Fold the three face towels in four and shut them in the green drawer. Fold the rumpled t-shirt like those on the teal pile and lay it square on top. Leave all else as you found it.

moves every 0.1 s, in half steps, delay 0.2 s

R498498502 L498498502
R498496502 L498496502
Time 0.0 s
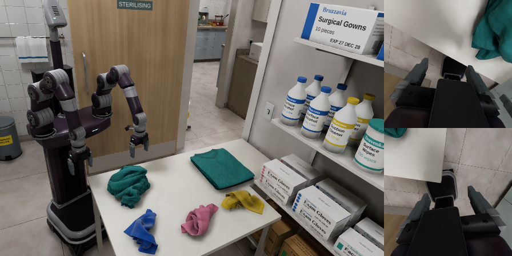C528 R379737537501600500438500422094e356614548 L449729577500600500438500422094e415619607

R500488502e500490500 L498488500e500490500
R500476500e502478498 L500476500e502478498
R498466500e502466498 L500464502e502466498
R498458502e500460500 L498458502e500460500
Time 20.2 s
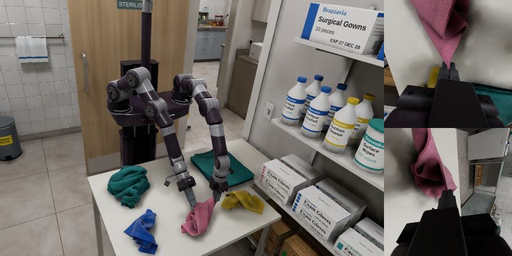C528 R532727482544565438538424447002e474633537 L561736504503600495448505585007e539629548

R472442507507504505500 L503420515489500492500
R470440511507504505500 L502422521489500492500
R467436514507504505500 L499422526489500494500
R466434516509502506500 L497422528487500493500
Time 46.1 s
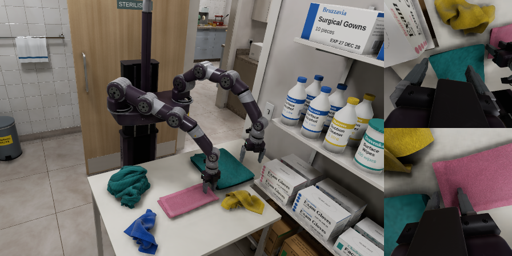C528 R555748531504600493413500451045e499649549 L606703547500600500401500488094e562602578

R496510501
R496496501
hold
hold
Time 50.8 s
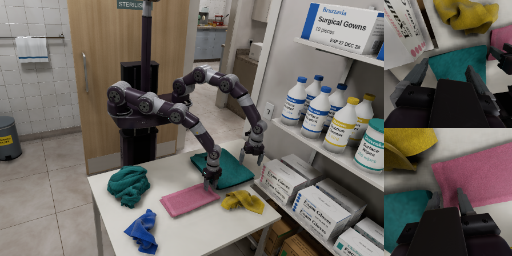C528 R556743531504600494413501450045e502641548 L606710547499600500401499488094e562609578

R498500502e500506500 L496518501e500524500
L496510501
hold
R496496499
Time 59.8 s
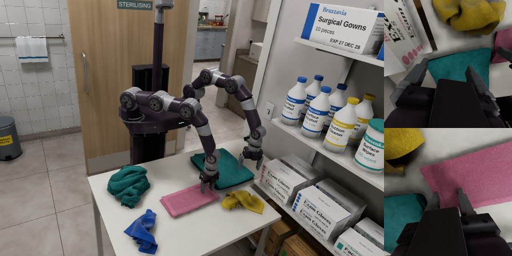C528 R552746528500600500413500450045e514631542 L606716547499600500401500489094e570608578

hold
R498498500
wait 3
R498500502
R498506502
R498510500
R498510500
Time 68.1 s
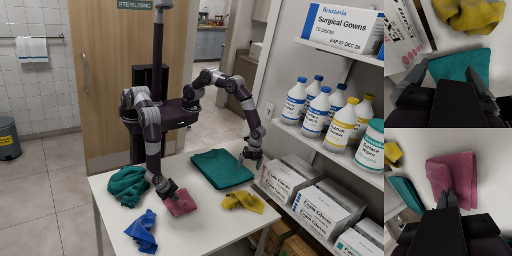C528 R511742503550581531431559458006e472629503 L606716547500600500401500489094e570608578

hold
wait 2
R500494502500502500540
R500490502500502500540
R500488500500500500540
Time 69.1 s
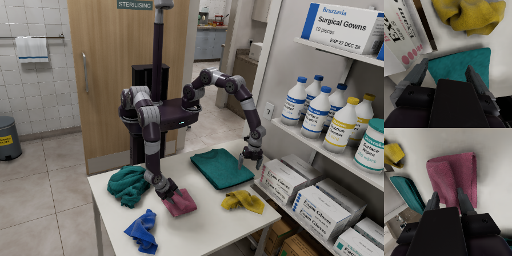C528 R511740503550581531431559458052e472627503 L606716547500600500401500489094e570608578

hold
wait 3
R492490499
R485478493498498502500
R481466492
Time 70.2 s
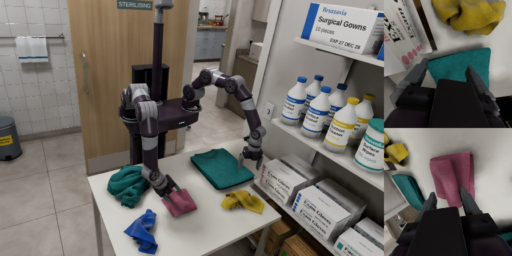C528 R508733501550581530431558457060e469621503 L606716547500600500401500489094e570608578

R499464504487498524500
R499464506487500526500
R499462504485500526500
R500470502488498518500
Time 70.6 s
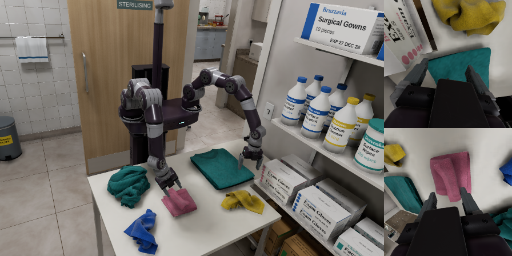C528 R507725501536591522423542452060e473608509 L606716547500600500401500489094e570608578

R498480502492500513500
R498490502
hold
hold
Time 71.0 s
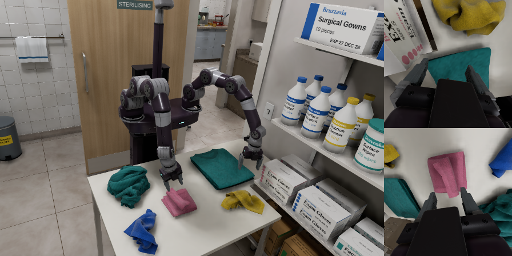C528 R507719501522597513418525449060e478599516 L606716547500600500401500489094e570608578

hold
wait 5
R501502506498492502520
R504504509495482503500
R508506512493474505500
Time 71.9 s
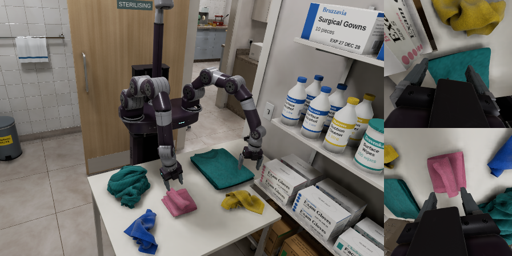C528 R507719501522597513418525449063e478599516 L606716547500600500401500489094e570608578

R510508514493470505500
R512508514493468505500
R512506514491466504500
R512506514491466504500
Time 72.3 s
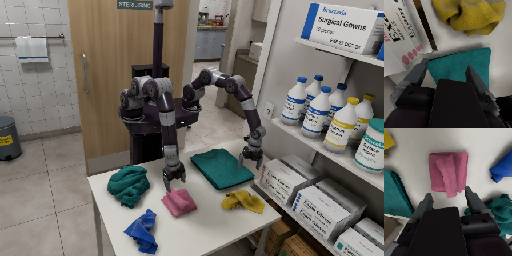C528 R509720504515598512429520432080e483601518 L606716547500600500401500489094e570608578

R512508514491466506500
R512508512491466506500
R512508512491466504500
R510508512491468504500
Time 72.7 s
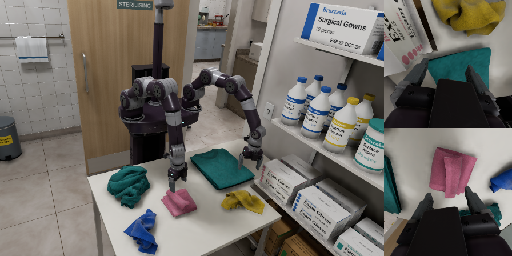C528 R513722506508599509449511415080e488602522 L606716547500600500401500489094e570608578

R510510512493468505500
R508510510493468505500
R506508509491466504500
R506508509493466503500
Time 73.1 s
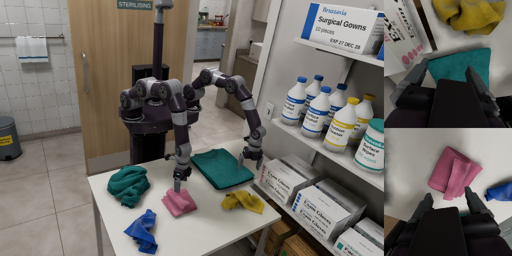C528 R515725509503600504472505404080e493604525 L606716547500600500401500489094e570608578

R506510509498466502500
R507512507498466502500
R507512507500466500500
R506512509500464500500
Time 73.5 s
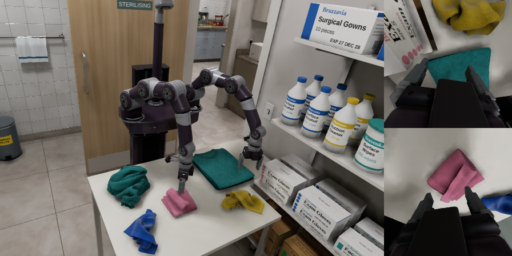C528 R517727511500600500497500400080e496606528 L606716547500600500401500489094e570608578

R506512509500464498500
R506512509500466498500
R504514509500466500500
R505516507500466500500
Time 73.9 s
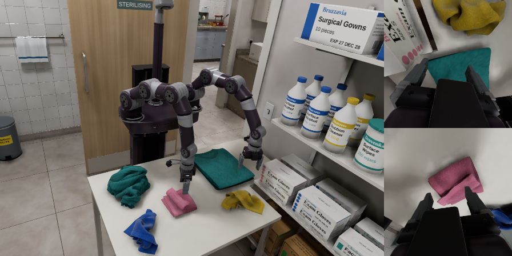C528 R520730512500600500524500403080e498609528 L606716547500600500401500489094e570608578

R503516505500464498500
R501516504500466498500
R501518506500468500500
R499522504500472500500
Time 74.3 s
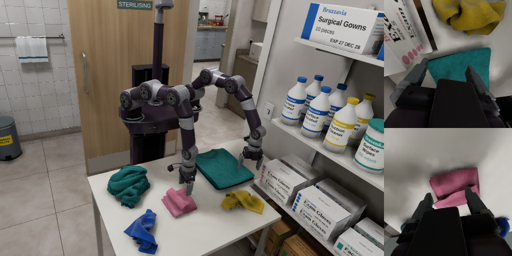C528 R521734514500600500549500413080e500612528 L606716547500600500401500489094e570608578

R498524502500480500500
R496528499
R496530499
R496526499498500498500
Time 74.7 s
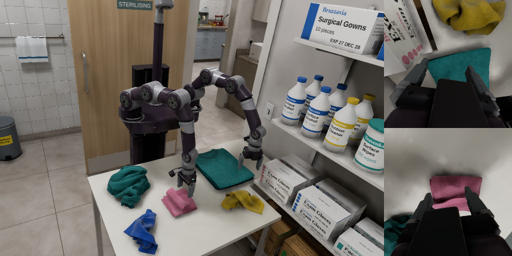C528 R521739514499600500563501423080e501616528 L606716547500600500401500489094e570608578

R496518499
hold
R498500502500500500500
hold
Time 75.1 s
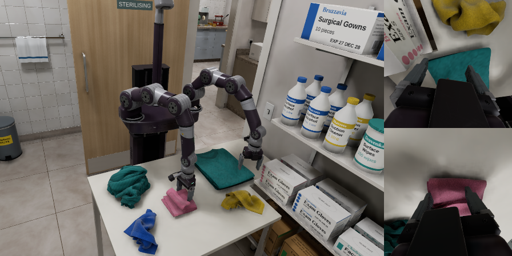C528 R521745514500600500564500423080e502621527 L606716547500600500401500489094e570608578

hold
R493500497
R487500492
R482498488
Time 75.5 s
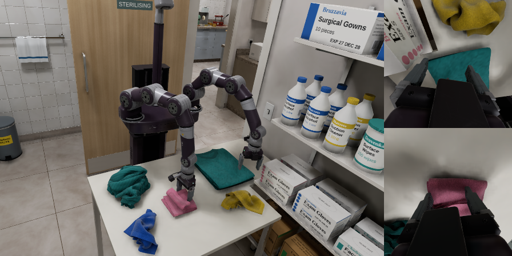C528 R521745514500600500564500423080e502621527 L606716547499600500401500489094e570608578

R478498486
R476498485
R478498486
R478498486
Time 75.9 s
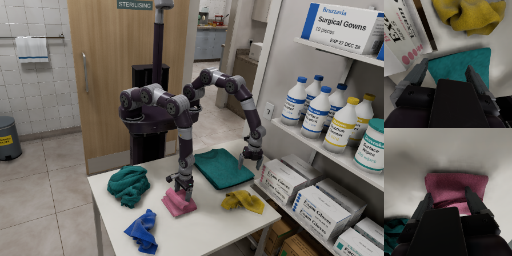C528 R518745511500600500564500423080e500621525 L606716547499600500401500489094e570608578

R478498486502502500500
R476498485
R478496486500502500500
R478496486
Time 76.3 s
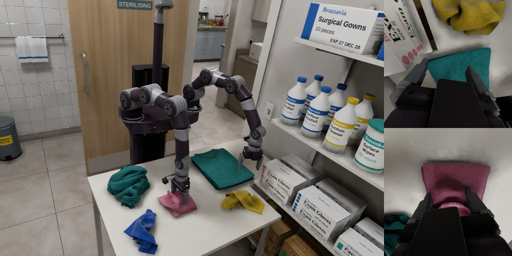C528 R513745508500600501564501423080e496621521 L606716547499600500401500489094e570608578

R478496486500502500500
R478496486
R478494486498502500500
R476494485498502500500
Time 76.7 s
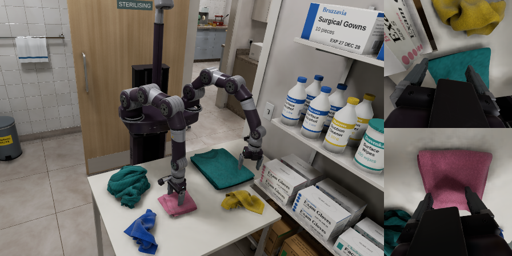C528 R508744504500600501563501422080e493620518 L606716547499600500401500489094e570608578

R476494485500502500500
R476492485500502500500
R472490485500504500500
R471488482500504500500
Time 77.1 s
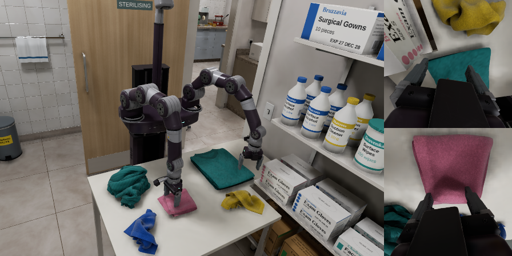C528 R504743501500600500561500421080e489619515 L606716547499600500401500489094e570608578

R469486482500504500500
R472482485
R480476488500504500500
R487464492500506500500
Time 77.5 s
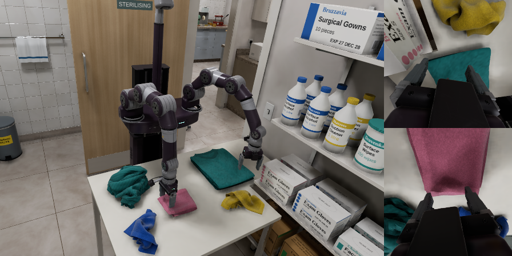C528 R498741497500600500559500419080e484616512 L606716547500600500401500489094e570608578

R493450495500506500500
R494438497500508500500
R494432499500508500500
R496442499
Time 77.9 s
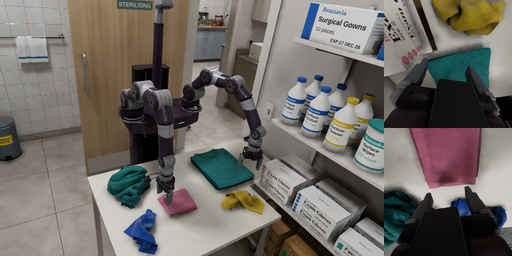C528 R495733495501600500557500418080e482610513 L606716547500600500401500489094e570608578

R496462499500504502500
R498480500
R500492500502500500500
hold
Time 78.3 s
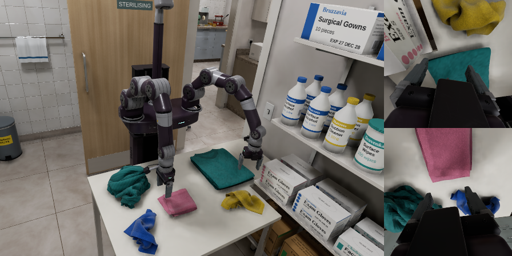C528 R495721495500600500552500415080e479599516 L606716547500600500401500489094e570608578

hold
R496498499496508497514 L493498497500496500472
R494494497495516493500 L487498493500490500500
R493490495494524491500 L482498488500486500500
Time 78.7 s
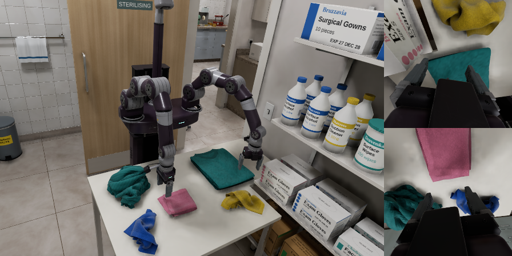C528 R495721494500600500552500415086e478599516 L606716547500600500401500488094e570608577

R493488495492530488500 L479496484500484500500
R493488495490532488500 L475496481500482498500
R491486492490534488500 L475498483500482498500
R489486492490534488500 L477498483500482500500
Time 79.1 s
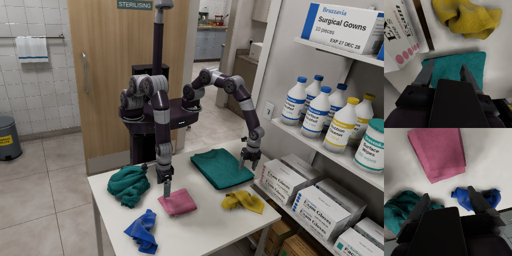C528 R494719493507600494534492406094e475596517 L602716544500600500403500477066e567607575

R489488492492532488500 L479498484500482500500
R491488494492532488500 L477498483498482500500
R491488494490532488500 L477498483498482500500
R493488497490532488500 L477498481500482500500
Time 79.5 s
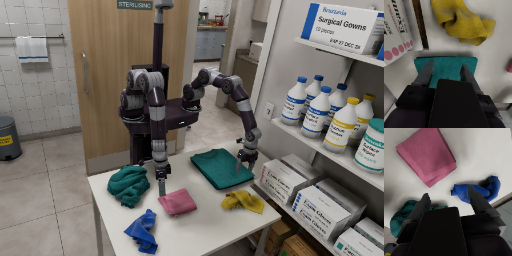C528 R492716491513598485509483402094e469595523 L597716540500600501407500464066e565607573

R493488497492532488500 L477498479500480500500
R496490497492532486500 L477498479500480500500
R498490498491530484500 L475498479500482500500
R500488498490526480500 L475500479500480500500
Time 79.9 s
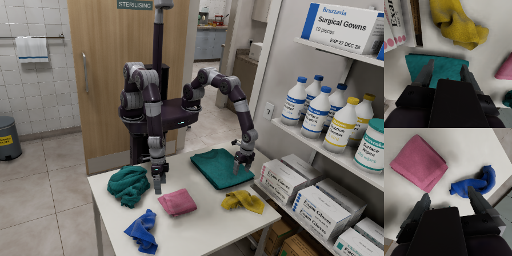C528 R491714489517595474483477404094e464597532 L593716535500600500413500451066e562607570

R500488500490522480500 L475502479498478500500
R500492502493516484500 L476504477498478500500
L478504476500478500500
L487504483500486500500
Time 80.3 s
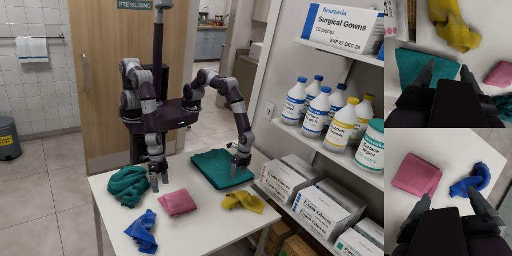C528 R491711489525590463461474411094e456603544 L587716530500600500422500438066e559608567

hold
hold
hold
hold
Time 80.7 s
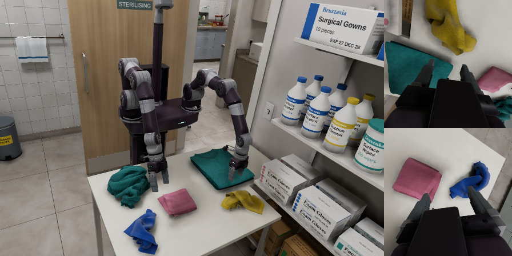C528 R491711488526589462460475412094e455603545 L585717527500600500427500431066e558609566

hold
hold
hold
L502498502
